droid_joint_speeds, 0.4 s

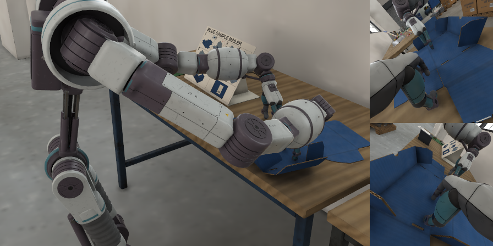R joints 63 27 -64 66 92 -65 -68, 731 -68 823, 1 0 -100, -3 100 0, 37, tips 22 19 153, 22 97 154, 8 54 93. L joints 58 22 -37 49 82 -79 -84, 786 187 819, 1 -8 -100, -3 100 -8, 34, tips 23 -20 139, 23 -96 141, 8 -54 93. Torso joints 556. Base. Camera -107 -1374 1741, 27 84 -47, 95 -31 -2

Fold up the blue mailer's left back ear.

[0.00, 0.00, 0.00, -0.01, 0.00, 0.00, 0.00, 0.71, 0.000, 0.000, 0.000, -0.002, -0.003, 0.001, 0.000, 0.000, 0.000, 0.00, -0.05, -0.01, -0.07, -0.02, 0.04, -0.03, 0.70, 0.000, 0.000, 0.000, 0.000, 0.000, 0.000, 0.000, 0.000, 0.000, 0.000, 0.000, 0.000, 0.000]
